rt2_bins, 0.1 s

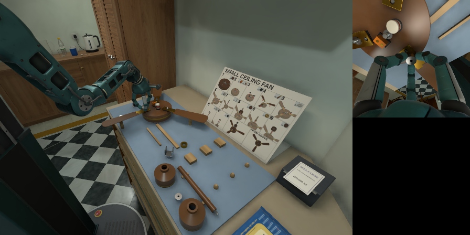R 300 402 92, 0 0 -100, -66 -76 0, 23, tips 0 -19 153, 17 10 153, -18 10 153. Base. Camera 441 -378 566, 3 81 -58, 100 -6 -2

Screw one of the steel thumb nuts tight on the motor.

0 128 128 127 127 128 118 246 128 133 127 122 124 125 135 124 125 128 128 128
